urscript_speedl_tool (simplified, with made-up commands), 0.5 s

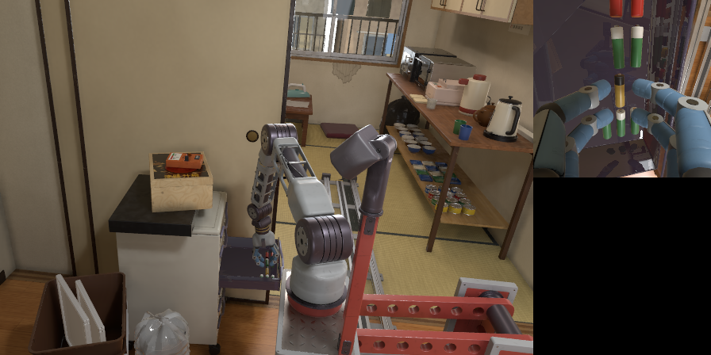R 74 1071 1527, 18 98 0, 98 -18 0, 22, tips 18 -19 146, 18 19 145, -18 18 146, -18 -18 145. Base. Camera 1469, 3 41 91, 100 -7 0

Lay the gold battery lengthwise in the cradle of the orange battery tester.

speedl(in_tool([-0.002, -0.020, 0.053, 0.19, -0.01, 0.00]), a=5)
rq_move(208)
set_thumb([0.000, -0.001, 0.002])
set_index([0.000, 0.004, 0.002])
set_middle([0.000, 0.006, 0.002])
set_ring([0.000, -0.004, 0.002])
set_base([0.000, 0.000, 0.000])
